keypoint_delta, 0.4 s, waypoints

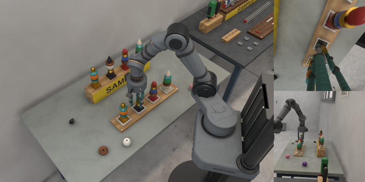R -3 1104 857, -1 100 0, 95 1 32, 40. Base. Camera 2027, 0 76 65, 100 0 0

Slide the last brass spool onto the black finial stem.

R500500500481500493521500507 B500500500
